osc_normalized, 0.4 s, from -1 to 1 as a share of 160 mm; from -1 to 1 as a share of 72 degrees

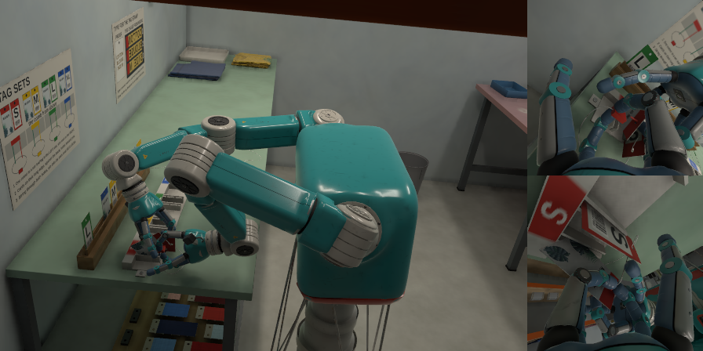R 457 61 68, -52 18 -84, -85 -3 52, 0, tips 0 -6 111, 76 0 122, 0 6 110, -76 0 121. L 461 105 66, 96 2 -28, 28 1 96, 2, tips 0 8 111, 76 0 122, 0 -7 111, -77 0 121. Base. Camera 224 1045 788, 0 -89 -46, -100 -4 8

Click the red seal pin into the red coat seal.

[0.000, 0.000, 0.000, 0.000, 0.000, 0.000, 1.00, 0.000, 0.024, -0.029, -0.010, 0.000, 0.006, 0.000, -0.035, -0.046, 0.017, 0.000, 0.009, 0.008, -0.002, 0.004, -0.005, -0.022, 0.006, 1.00, 0.000, -0.029, -0.029, -0.011, 0.000, 0.002, 0.000, 0.040, -0.047, 0.014, 0.000, 0.008, 0.000, 0.000, 0.000]
